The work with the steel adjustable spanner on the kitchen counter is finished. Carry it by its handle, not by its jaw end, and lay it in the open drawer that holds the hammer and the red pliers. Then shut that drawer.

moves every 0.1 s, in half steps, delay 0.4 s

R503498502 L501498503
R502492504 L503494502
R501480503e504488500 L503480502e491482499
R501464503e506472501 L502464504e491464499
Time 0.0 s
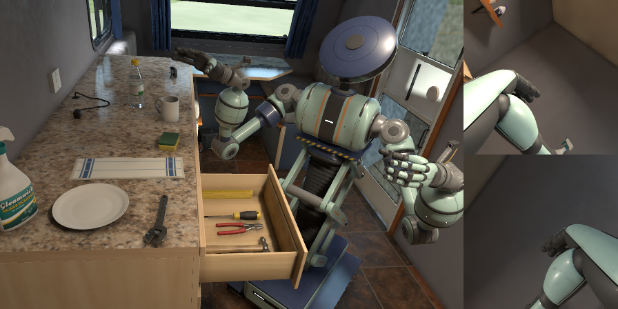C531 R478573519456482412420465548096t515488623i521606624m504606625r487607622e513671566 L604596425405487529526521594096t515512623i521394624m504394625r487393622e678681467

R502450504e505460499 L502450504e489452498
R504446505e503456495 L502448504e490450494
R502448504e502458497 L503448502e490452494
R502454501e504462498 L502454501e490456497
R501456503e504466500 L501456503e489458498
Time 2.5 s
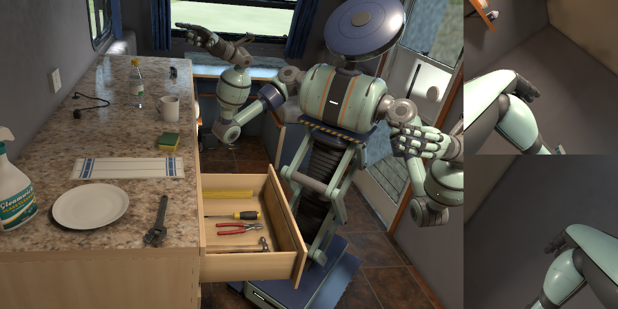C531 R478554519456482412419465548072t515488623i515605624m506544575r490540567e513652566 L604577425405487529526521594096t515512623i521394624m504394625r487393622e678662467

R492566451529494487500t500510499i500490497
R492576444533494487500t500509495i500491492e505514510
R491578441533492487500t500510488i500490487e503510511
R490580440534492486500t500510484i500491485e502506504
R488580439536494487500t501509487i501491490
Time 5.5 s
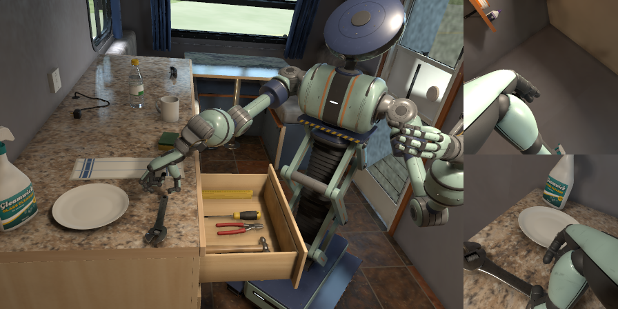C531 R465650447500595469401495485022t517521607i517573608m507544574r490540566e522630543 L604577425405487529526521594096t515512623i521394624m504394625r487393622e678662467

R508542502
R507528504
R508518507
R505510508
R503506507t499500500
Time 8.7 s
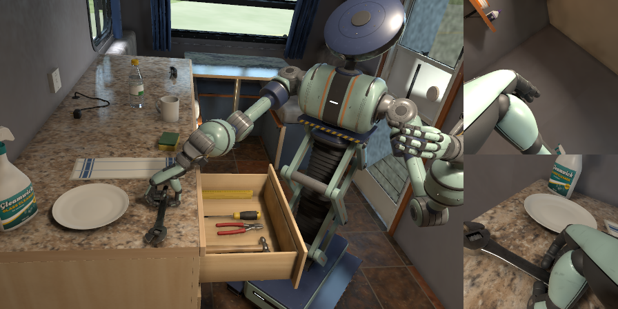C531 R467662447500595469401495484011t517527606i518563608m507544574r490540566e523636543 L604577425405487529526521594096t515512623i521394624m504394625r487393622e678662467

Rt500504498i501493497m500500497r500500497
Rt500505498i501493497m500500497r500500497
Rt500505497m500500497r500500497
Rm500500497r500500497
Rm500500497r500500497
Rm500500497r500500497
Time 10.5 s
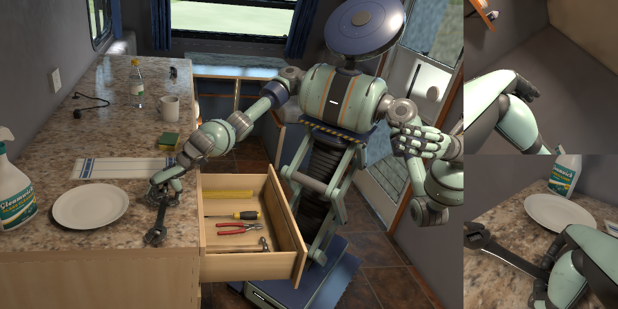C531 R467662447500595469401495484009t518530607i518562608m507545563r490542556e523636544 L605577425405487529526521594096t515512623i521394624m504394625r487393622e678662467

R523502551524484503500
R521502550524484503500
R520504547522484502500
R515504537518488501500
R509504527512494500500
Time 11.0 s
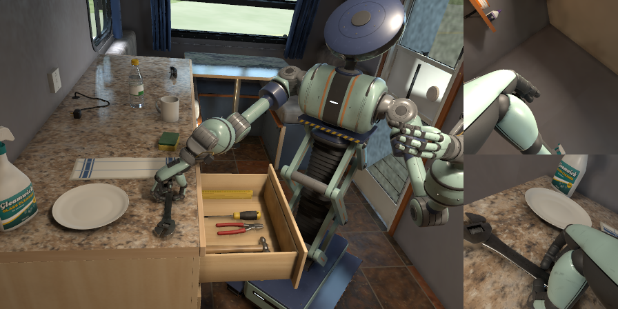C531 R470662455501598482403496474009t519529607i518562608m507545563r490542556e521640548 L605577426405487529526521594096t515512623i521394624m504394625r487393622e678662467

R505504515
R504504509504498498500
hold
hold
R502500504500500500500t498503498i501495498r500501500
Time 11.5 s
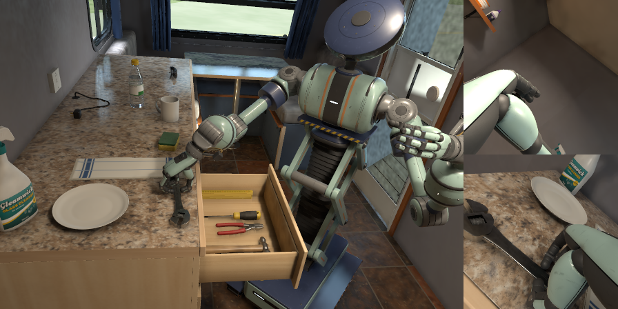C531 R474662465499600499407499464009t519529607i518562608m507545563r490542556e518644552 L605577426405487529526521594096t515512623i521394624m504394625r487393622e678662467

R502496504t499501499i500498499
R502494504t500499500i500501500r500499500
Rr500499500
R503496495498502499500t500498500i500501500
R508496484496506500500t499497500i499504500m500499504r500499504
R512496465494512499500t498494501i499508500m500499507r500499505
R516496454494518499500t498495499i499508500m500499507r500500506
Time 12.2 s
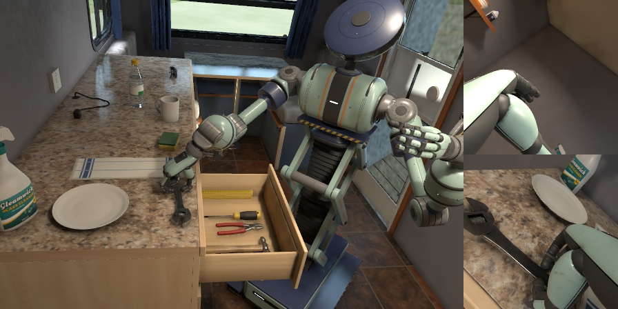C531 R474662466500600500407500463009t519529607i518562607m507545563r490543556e518643552 L604577425405487529526521594096t515512623i521394624m504394625r487393622e678662467

R517498452494518499500t499497499m500500506r500499506
R517500457494516499500
R512504477496510500500m500500503
R508508495497504501500r500500501
hold
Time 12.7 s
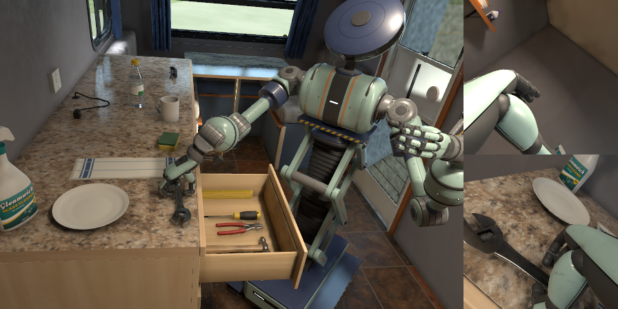C531 R476661458501600497404500471019t517523607i517570607m507544570r490541561e522639546 L604577426405487529526521594096t515512623i521394624m504394625r487393622e678662467

R503502507
hold
hold
R503502507i500500501
R503506507
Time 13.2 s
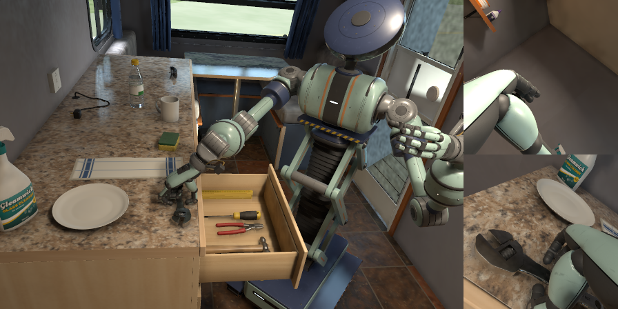C531 R478663451502600494402500479020t517522606i517572607m507544574r490540566e527634540 L604577426405487529526521594096t515512623i521394624m504394625r487393622e678662467

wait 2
Rt499500500
hold
Rt500502500i500499501
Rt500505501i500496501
hold
Ri501495500
Ri501495500
Rt501502500i501495500
Rt501503500i500495500
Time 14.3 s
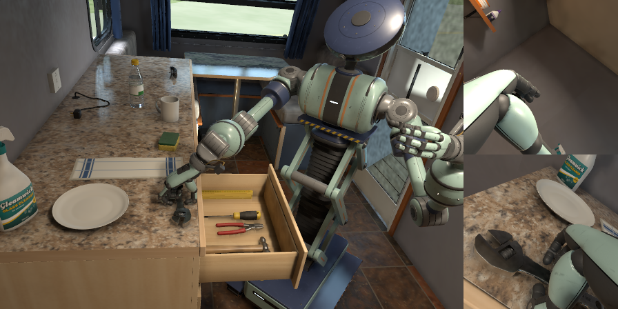C531 R478663451501600493402500479018t517524606i517570607m507544574r490540566e527634540 L605577426405487529526521594096t515512623i521394624m504394625r487393622e678662467

Rt501504500i500495500
R503506507t501504500i500501500
Rt500502499i500498499
Rt501510496i502490495m500500497r500501498
Rt502517492i504482491r500500497
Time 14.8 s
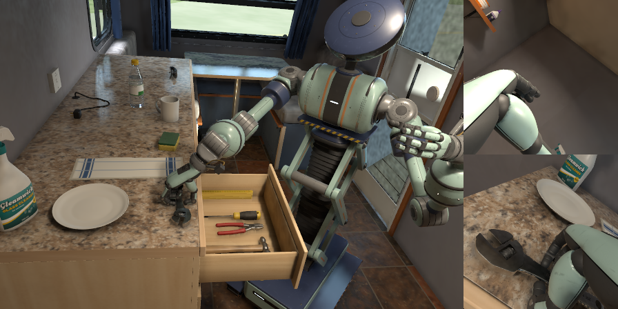C531 R478663451502600493402500479011t517527606i518563607m507544574r490540566e527634540 L605577426405487529526521594096t515512623i521394624m504394625r487393622e678662467

Rt502519491i504482490m500500497r500500497
Rt502520491i504481490m500500497r500500497
Rm500500497r500500497
Rt502519490m500500497r500500497
Ri504481489m500500497r500501497
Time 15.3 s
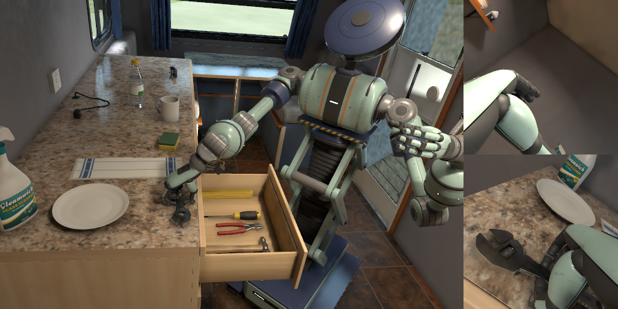C531 R478663451501600493402500479006t517531605i518560606m507544572r490541564e527634540 L605577426405487529526521594096t515512623i521394624m504394625r487393622e678662467

R503504507
R503496507m500500497r500501498
R503484507
R503460507m500500497r500501498
R505438508
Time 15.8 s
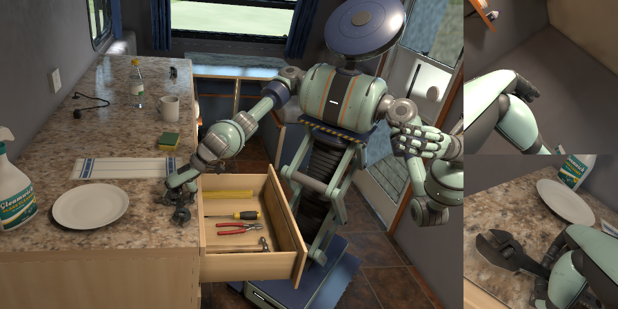C531 R478663451501600493402500479005t517532606i518560607m507544567r490541559e527634540 L605577426405487529526521594096t515512623i521394624m504394625r487393622e678662467

R516430519500490500500i504480487m500501499r500501499
R526438534500478500500e476496516
R530462546502470501500
R536488557503464499500
R541498560503460499500e465538554
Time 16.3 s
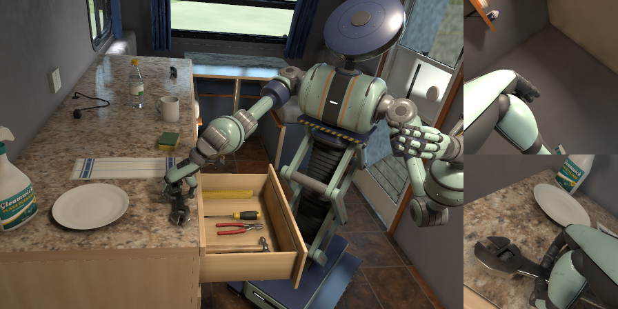C531 R478657451502600494402500479005t517532606i518561608m507544563r490542556e526631539 L604577425405487529526521594096t515512623i521394624m504394625r487393622e678662467

R541500560503460499500e463528557
R541500560503460499500e472526551
R541500560503462499500
R542498558504462498500
R542498558504460498500
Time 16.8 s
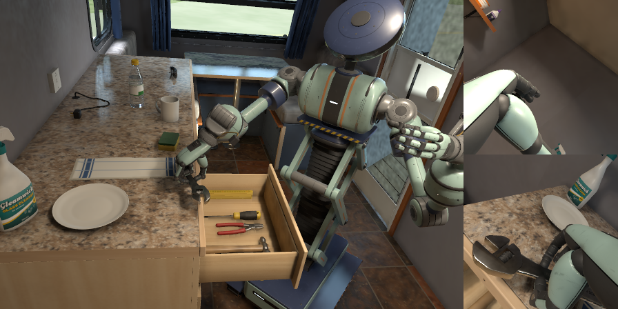C531 R486649463502600496412500452006t517532606i519561608m507545563r490543556e517641551 L604577425405487529526521594096t515512623i521394624m504394625r487393622e678662467

R542500558503460499500
R541500560503460499500
R541500560503460499500
R541498560503462499500
R542498558505462499500
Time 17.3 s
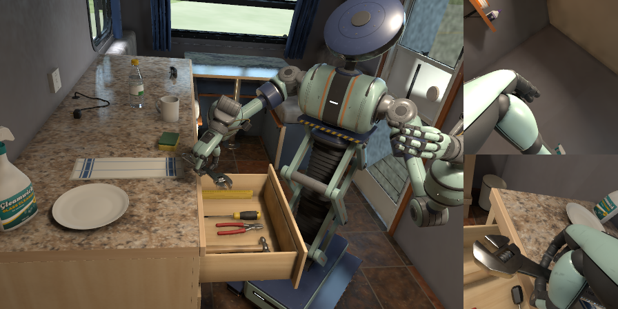C531 R497650478503600500435502424006t517532606i519561608m507545563r490543556e511649566 L604577425405487529526521594096t515512623i521394624m504394625r487393622e678662467

R542500558505460499500e484500542
R542502558503460499500e476490551
R541506560503462499500e482494550
R541526560504462498500e497514547
R541548555504462498500
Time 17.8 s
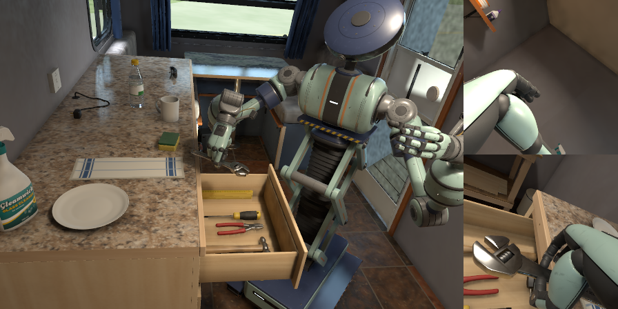C531 R508650494501600503466504406006t517532606i519561608m507545563r490543556e508654579 L604577425405487529526521594096t515512623i521394624m504394625r487393622e678662467

R532576543502470497500
R521596531501480498500
R510606518
R506608509
R502602504500500500500t504519490
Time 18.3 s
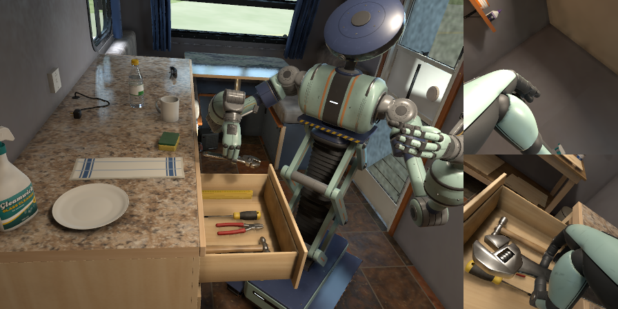C531 R518657509499600506502506400005t517532606i519561608m507545563r490543556e505656595 L604577426405487529526521594096t515512623i521394624m504394625r487393622e678662467

R502590504
R501564503
R502538501500500500500
R502516501
R503502502
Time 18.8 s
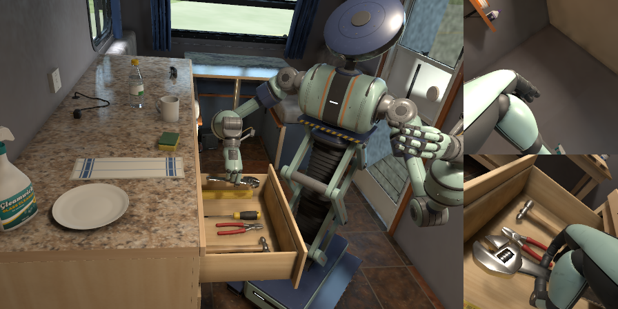C531 R521685513499600507511507401006t517532606i519561608m507545563r490543556e512666610 L604577425405487529526521594096t515512623i521394624m504394625r487393622e678662467

hold
hold
hold
hold
hold
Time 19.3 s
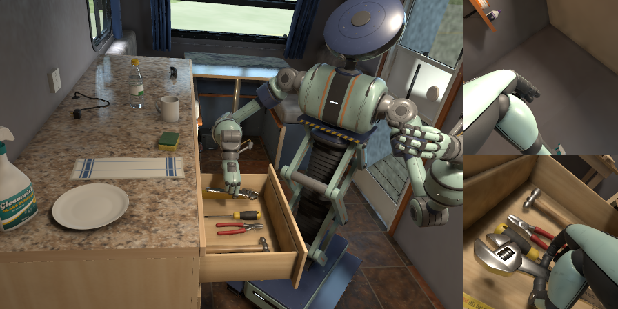C531 R521696513499600507511507401006t518532606i519561608m507545563r490543556e515669613 L604577425405487529526521594096t515512623i521394624m504394625r487393622e678662467

R501494503
hold
hold
hold
R496508500
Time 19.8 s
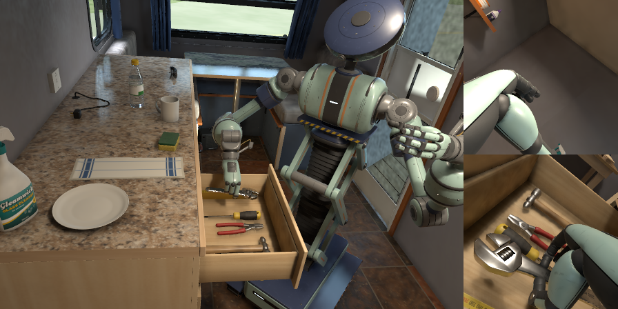C531 R521696513499600507511507401006t518532606i519561608m507545563r490543556e515669613 L604577425405487529526521594096t515512623i521394624m504394625r487393622e678662467

R491522499
R488544500
R487556499
R492556502
R498544503
R502532504
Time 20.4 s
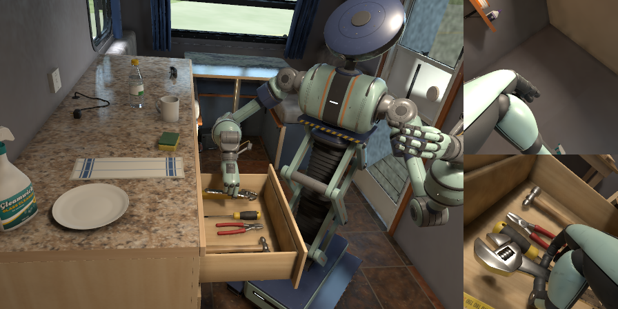C531 R520698513499600507511507401006t518532606i519561608m507545563r490543556e516669613 L604577425405487529526521594096t515512623i521394624m504394625r487393622e678662467

R503520502
R502510501
hold
hold
hold
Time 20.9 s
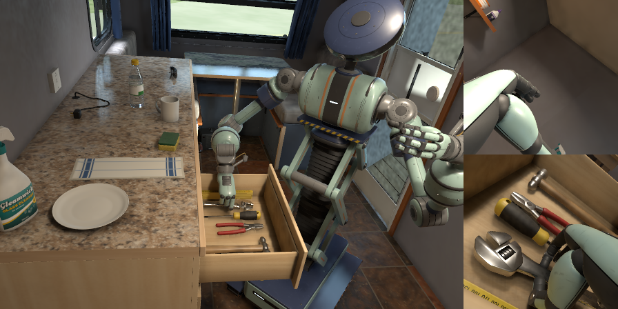C531 R518711512499600507511507401006t518532606i519561608m507545563r490543556e519672615 L604577425405487529526521594096t515512623i521394624m504394625r487393622e678662467

Rt501510495i501489494
R502494501t500499500i500499500
Ri501500500
Ri501500500
Rt500500499i500500499
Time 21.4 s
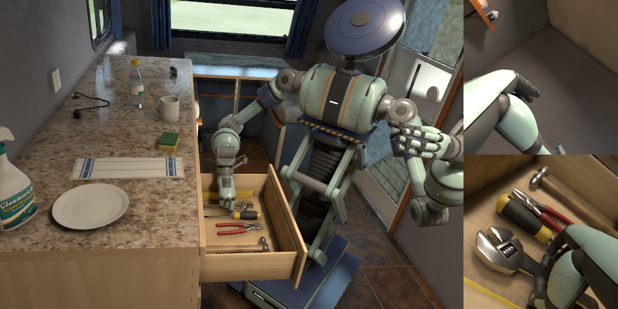C531 R518713512499600507511507401006t518532606i519561608m507545563r490543556e519673615 L604577425405487529526521594096t515512623i521394624m504394625r487393622e678662467

Rt500499499i500501499
Rt500494501i500505499m500500501
Rt499494500i499506499m500499505r500498505
Rt499497500i499504500m500498507r500499505
Rt499500499m500499507r500499505
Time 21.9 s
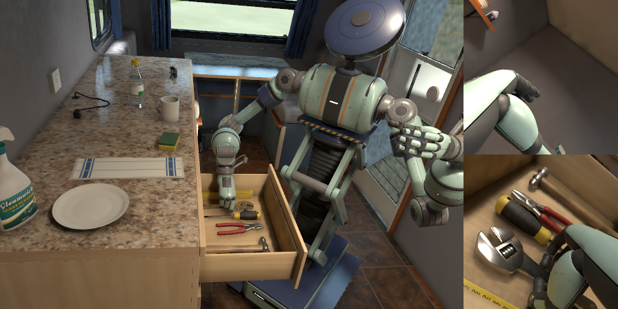C531 R518713512499600507511507401008t518530607i519563608m507545563r490543556e519673615 L605577425405487529526521594096t515512623i521394624m504394625r487393622e678662467

Rm499500506r500499505
R501498503r500499505
R501496503t500501500
R501486503
R502472501
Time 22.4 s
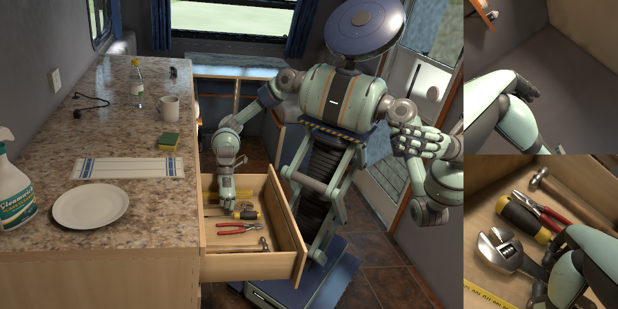C531 R518713512499600507511507401015t518525606i518568607m507543570r490541561e519673615 L604577425405487529526521594096t515512623i521394624m504394625r487393622e678662467

R502450501
R502428501
R501408503e479484466
R502394501
R510390495501498503500
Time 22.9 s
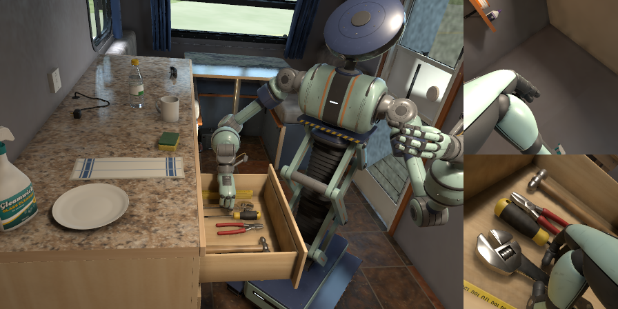C531 R518710512499600507511507401015t517526606i518568608m506543574r490540566e518672615 L604577426405487529526521594096t515512623i521394624m504394625r487393622e678662467

R524396484500498507500
R550418467500496516500
R574444451498494522500
R587468441498492527500m500500501
R595484436499490529500
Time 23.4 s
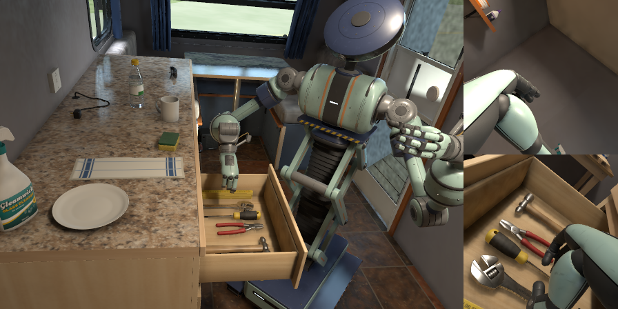C531 R518685512498600507512507401015t517526606i518568608m506543574r490540566e512666609 L604577426405487529526521594096t515512623i521394624m504394625r487393622e678662467

R598492435499490529500
R595494436499490529500
R594494438499490529500
R597494437499492529500e548470398
R597494437497492531500e536442398
